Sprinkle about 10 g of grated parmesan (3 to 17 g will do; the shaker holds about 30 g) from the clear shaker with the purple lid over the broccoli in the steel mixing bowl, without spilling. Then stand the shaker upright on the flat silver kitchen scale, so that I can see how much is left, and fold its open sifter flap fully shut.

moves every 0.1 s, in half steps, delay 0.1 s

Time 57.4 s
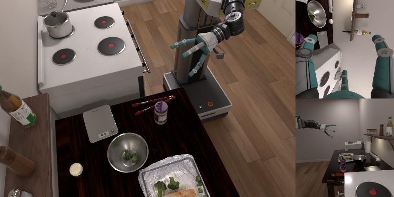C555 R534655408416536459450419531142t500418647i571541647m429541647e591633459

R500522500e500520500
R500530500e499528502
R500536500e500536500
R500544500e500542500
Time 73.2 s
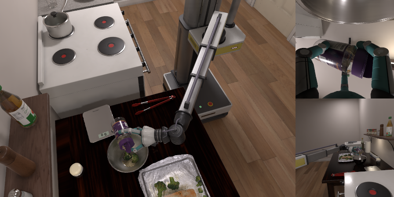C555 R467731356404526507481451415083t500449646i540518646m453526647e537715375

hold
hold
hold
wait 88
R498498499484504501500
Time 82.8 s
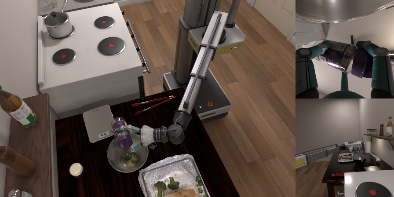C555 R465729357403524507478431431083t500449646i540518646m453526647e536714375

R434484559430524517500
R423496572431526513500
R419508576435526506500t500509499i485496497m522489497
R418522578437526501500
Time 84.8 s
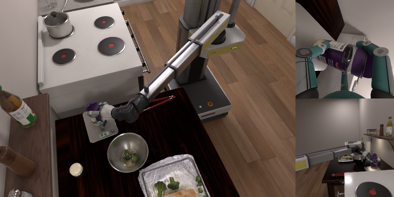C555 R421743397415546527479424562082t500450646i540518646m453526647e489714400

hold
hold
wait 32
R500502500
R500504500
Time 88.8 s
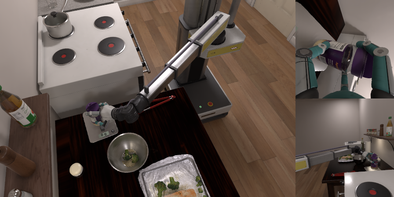C555 R421744397415546527479424562082t500450646i540518646m453526647e489715400

R500508500
R500508500
R500510500
R500510500
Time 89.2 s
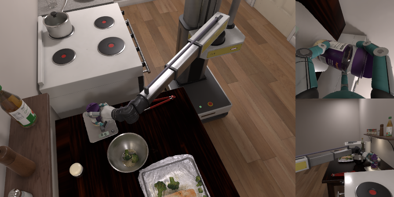C555 R420745397415546527479424562082t500450646i540518646m453526647e489717400

R500510500
R500510500
R500512500
R500512500
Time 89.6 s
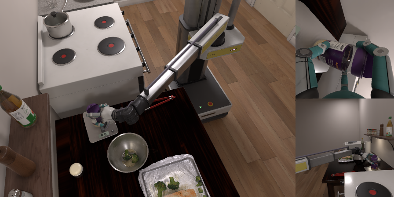C555 R420747397415546527479424562082t500450646i540518646m453526647e489719400

R502510501
R502510501
R500510500
R500510500
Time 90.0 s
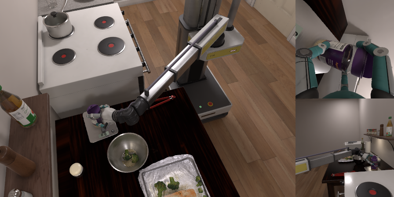C555 R421749397415546527479424562082t500450646i540518646m453526647e489721400

R500498500e500496500
Rt500506500i484497498m520485497
hold
hold
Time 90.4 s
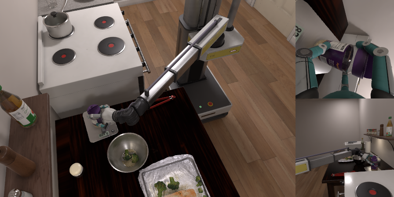C555 R421750397415546527479424562081t500451646i539517646m454527647e489721400

Rt500508499i486499498
hold
hold
hold
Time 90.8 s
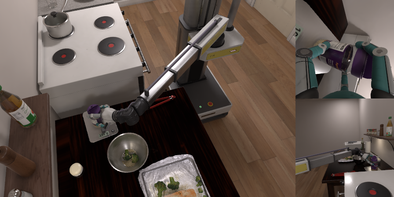C555 R421750397415546527479424562081t500450646i538516646m453526647e489721400

hold
hold
Rt500504500i493500499m511493499
Rt500501500i500500501m500500501
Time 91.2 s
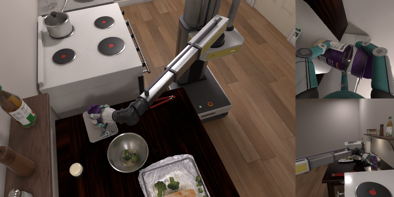C555 R421750397415546527479424562080t500450646i538516646m453526647e489721400

Rt500499500i501500500m499500500
Rt500499500i501500500
Rt500498500i501501500m500500499
Ri501501500
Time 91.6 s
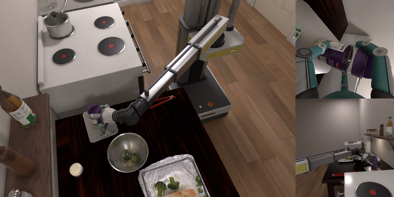C555 R421750397415546527479424562084t500449646i539517646m451527647e489721400

Rt500494500i504504500m497502500
Rt500492500i509509500m493505500
Rt500490500i514512500m490507500
Rt500490500i514512500m490507500
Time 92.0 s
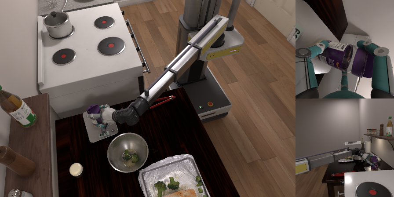C555 R421750397415546527479424562093t500444646i543520647m448529647e489721400

Rt500489500i513510500m491506500
Rt500488500i511508500m491505500
Rt500489500i510507500m491505500
Rt500492500i508505500m493504500
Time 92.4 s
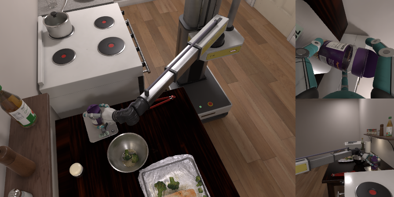C555 R421750397415546527479424562125t500431647i559533647m436537647e489721400

hold
Rm499500500
Rm502499500
hold
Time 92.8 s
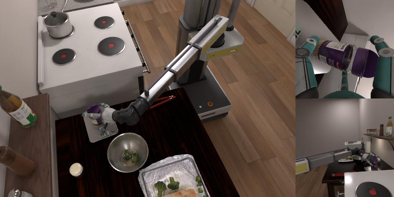C555 R421750397415546527479424562141t500423647i567538647m429541647e489721400

Rm503499500
Rm502499500
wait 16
R500498500
R500490500e500490500
R500476500e500476500
R500460500e500462500
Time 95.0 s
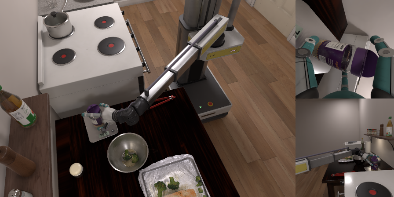C555 R421748397415546527479424562139t500423647i567538647m433539647e489721400

R500448500e502454501
R500440500e504452500
R502440501e504452500
R500442500e503452499
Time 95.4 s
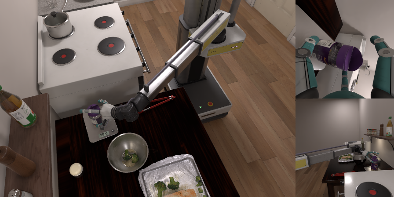C555 R421738397415544527480424561139t500423647i567538647m433539647e489712400

R500444500e502452501
R500446500e500452500
R500446500e500452500
R500446500e500452500
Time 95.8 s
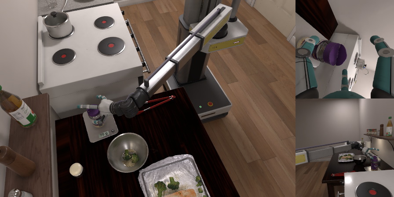C555 R421728397415544527480423561139t500423647i567538647m433539647e489702400

R500446500e500452500
R500446500e502452501
R500446500e500452500
R500454500e499452502
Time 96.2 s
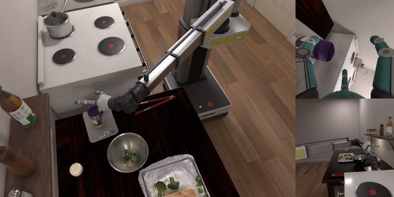C555 R421717397415544527480423561139t500423647i567538647m433539647e489690400

R500466500e497460501
R500482500e497478501
hold
hold
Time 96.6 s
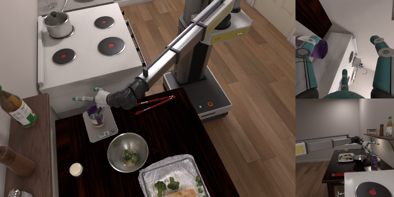C555 R421713397415546527479424562139t500423647i567538647m433539647e489684400

hold
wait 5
R491512491495490496500t500503500i497499500m502498500
R483524481487478489500t500507500i494497500m505497500
R470536470479466483500t500510500i492496500m508495500
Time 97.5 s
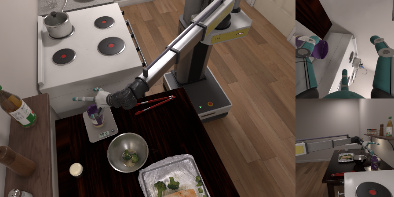C555 R420713396415547525477425562138t500423647i567538647m433539647e489685400

R466542464470458479500t500510500i491495500m509495500
R466536466464454478500t500508500i491495500m509495500
R468524474459454480500t500506500i491495500m509495500
R470508492452458484500t500505500i492495500m508495500
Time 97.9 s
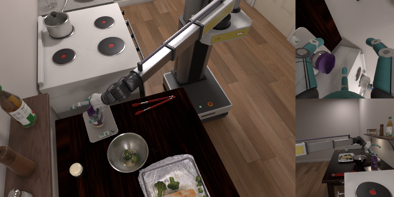C555 R414721388420559493451441565114t500435647i556533647m443533647e481685411

R469496514446464483500t500505500i497498500m503498500
R475490543448472479500t500506500i497498500m503498500
R481490566450478474500t500499500i496498500m505498500
R496492576456480467500t500497500i500500499m500500499
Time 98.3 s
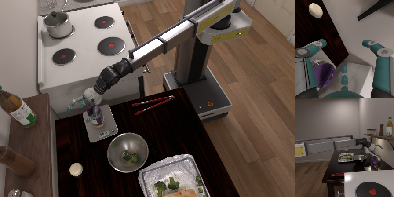C555 R409721389433559455430471565100t500441647i550529647m450529647e469685433

R519492571460474463500t500499500i500500499m501500500
R536492560466470464500i499500500m501500500
R540488542474472472500t500506500i494496500m506496500
R534488526483478481500t500503500i500500501m500499500
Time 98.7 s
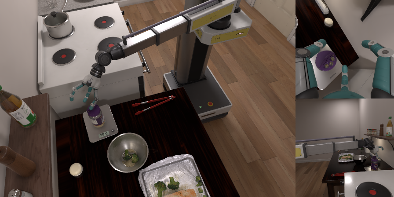C555 R411720403456557430417506556098t500440647i549528646m452528647e460685459

R520494510t500502500i501501500m499501500
R507498503497496496500i503502500m497502500
R501500498
hold
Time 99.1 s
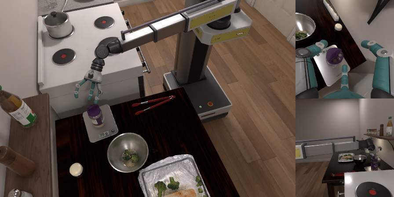C555 R416718406468554422413517547095t500444647i548528647m453528647e458685466

hold
hold
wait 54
R498502499501500498500
R494512495505496494500
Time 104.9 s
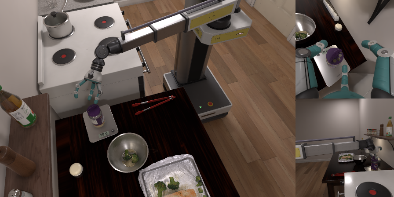C555 R416718406468554422413517547096t500443647i548528647m452528647e458685466

R486522487511492487500
R480534481516488481500
R477542480519486474500
R479544483523484471500
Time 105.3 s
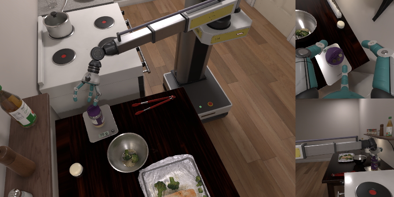C555 R414722404476561424413521544096t500443647i548528647m452528647e451685462

R483542485524482469500
R490538488526482470500
R492532489526482470500
R495524493521486475500
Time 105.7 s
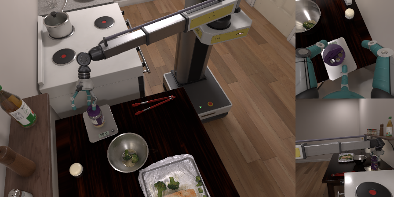C555 R411731401499575434413532538096t500443647i548528647m452528647e435685454

R498514495517488479500t500502500i499499500m501499500
Rt500503500i497498500m503498500
R502502501t500507500i492495500m509495500
R504500502t500502500i498499500m502499500
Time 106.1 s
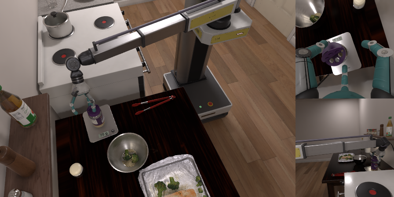C555 R411735400515581444415540535094t500445647i548527647m453527647e425685447

R504498502t500503500i497498500m503498500
R504498502498500499500t500499500
R504498502t500504500i494497500m506497500
R504498502t500501500i499499500m501499500
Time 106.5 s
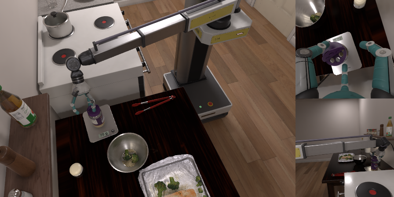C555 R412734400515581443415540535084t500448647i543525647m457525647e425685448

Rt500504500i497498500m503498500
R501498503t500505500i497498500m503498500
R500498504498500499500i496498500m504498500
R502498505t500505500i496498500m504498500
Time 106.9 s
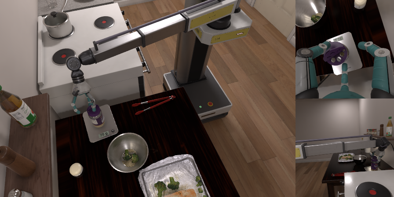C555 R412734401515581443415540535077t500452647i540523647m460523647e426685448

Rt500505500i496498500m504498500
R503500504t500505500i496497500m505497500
R500500504t500505500i496497500
R500500504t500506500i495497500m505497500
